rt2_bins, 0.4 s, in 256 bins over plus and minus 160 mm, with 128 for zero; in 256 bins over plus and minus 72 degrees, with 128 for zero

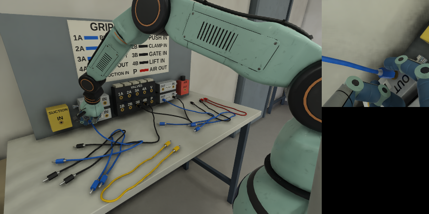R 690 204 52, 46 0 -89, 89 0 46, 35, tips 0 28 102, 22 10 145, -21 11 143. Base. Camera -57 398 413, 72 -59 -37, -63 -77 -1

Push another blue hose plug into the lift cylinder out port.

0 127 128 128 128 128 128 206 128 128 128 123 126 129 133 126 131 128 128 128
